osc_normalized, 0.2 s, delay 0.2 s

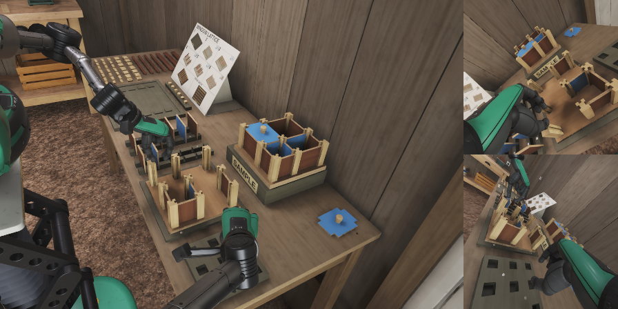R 442 -253 112, 18 30 -94, 46 82 35, 19, tips 15 23 125, 15 71 125, 6 43 74, -10 41 66, -21 39 59. L 384 66 136, 1 -1 -100, -100 3 -1, 18, tips 15 -30 125, 24 -63 125, 6 -63 126, -10 -40 66, -22 -39 60. Base. Camera 190 -638 703, 42 67 -61, 87 -48 6

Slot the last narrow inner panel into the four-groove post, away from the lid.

[0.000, 0.000, 0.000, 0.000, 0.000, 0.000, 0.60, 0.000, 0.000, 0.000, 0.000, 0.000, 0.000, 0.000, 0.000, 0.000, 0.000, 0.000, 0.000, 0.000, 0.000, 0.000, 0.040, 0.251, -0.024, -0.002, 0.014, 0.013, 0.63, 0.000, 0.000, 0.000, 0.000, 0.000, 0.000, 0.000, 0.000, 0.000, 0.000, 0.000, 0.000, 0.000, 0.000, 0.000, 0.000, 0.000, 0.000]
